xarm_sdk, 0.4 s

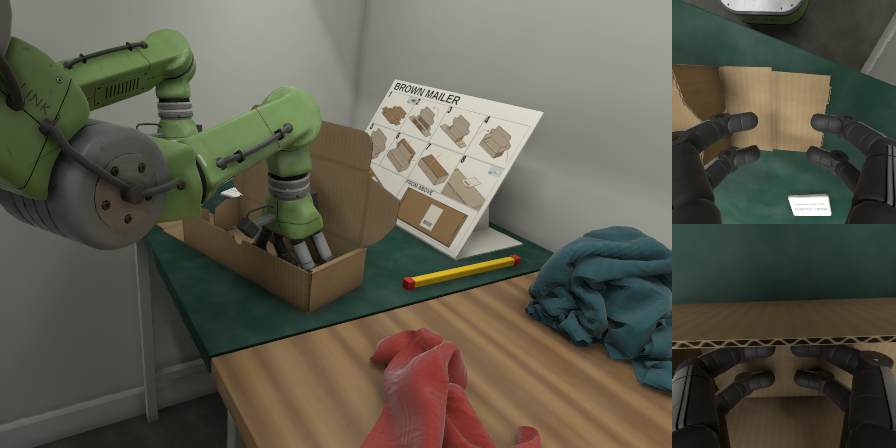R 502 -78 -1, 13 1 -99, -4 100 0, 12, tips 18 -15 126, 18 14 126, -18 17 130, -18 -17 131. L 493 216 44, 0 -14 -99, -3 99 -14, 47, tips 19 31 130, 18 -31 131, -18 -31 130, -18 31 131. Base. Camera 29 -554 371, 71 60 -38, 67 -74 9
right.set_servo_cartesian([502.4, -78.1, -1.3, 179.9, 7.7, -177.9])
right.set_gripper_position(84)
right.move_thumb(18.5, -14.7, 126.2)
right.move_index(18.4, 13.7, 126.2)
right.move_middle(-18.4, 17.2, 130.1)
right.move_ring(-18.4, -17.3, 130.5)
left.set_servo_cartesian([493.4, 216.4, 43.7, -172.2, -0.1, -178.2])
left.set_gripper_position(314)
left.move_thumb(18.5, 31.2, 130.3)
left.move_index(18.4, -31.4, 130.5)
left.move_middle(-18.4, -31.1, 130.2)
left.move_ring(-18.4, 30.9, 130.7)
base.move(0.0, 0.0, 0.0)

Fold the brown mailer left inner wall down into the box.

right.set_servo_cartesian([500.1, -79.6, -12.5, 180.0, 8.0, -178.0])
right.set_gripper_position(131)
right.move_thumb(18.5, -17.7, 130.4)
right.move_index(18.4, 17.6, 130.4)
right.move_middle(-18.4, 16.6, 130.2)
right.move_ring(-18.4, -16.8, 130.6)
left.set_servo_cartesian([492.8, 235.8, 22.9, -172.1, -0.2, -178.2])
left.set_gripper_position(316)
left.move_index(18.4, -30.7, 130.5)
left.move_middle(-18.4, -30.6, 129.9)
left.move_ring(-18.4, 31.4, 130.2)
